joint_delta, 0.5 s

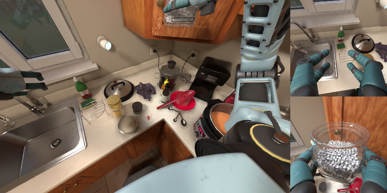R joints 82 62 -21 127 56 -106 134, 461 -326 643, 93 -16 -32, -17 -99 0, 105, tips 18 -61 131, 19 60 132, -19 57 132, -19 -58 131. L joints 65 50 -35 123 -125 103 -42, 526 227 441, 69 0 -72, 0 -100 -1, 44, tips 19 30 131, 19 -30 131, -19 -30 131, -19 30 131. Torso joints 892. Base. Head -25 49. Camera 125 -36 679, 59 -27 -76, -42 -91 0

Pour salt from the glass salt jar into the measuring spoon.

R502502504503502499500485t500515503i501448497m501449496r501549498 L499501502505502502503501t500500500i500499500m500499500r500501500 B495502431
